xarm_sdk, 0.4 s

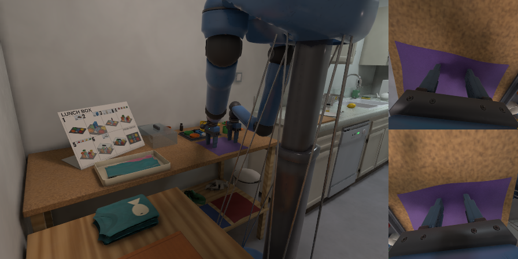R 416 -396 22, 0 1 -100, -98 22 0, 47. L 458 -224 23, 0 0 -100, 98 -22 0, 57. Base. Camera -361 807 516, 66 -70 -29, -72 -69 2
right.set_servo_cartesian([416.0, -395.8, 22.2, -180.0, 0.4, -102.6])
right.set_gripper_position(423)
left.set_servo_cartesian([458.3, -224.0, 23.0, -179.9, -0.3, 77.3])
left.set_gripper_position(517)
base.move(0.0, 0.0, 0.0)

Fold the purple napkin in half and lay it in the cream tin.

right.set_servo_cartesian([416.3, -395.7, 10.1, -179.9, 0.2, -102.6])
left.set_servo_cartesian([458.7, -223.7, 11.0, -180.1, -0.1, 77.3])
base.move(-0.1, 0.1, 0.0)
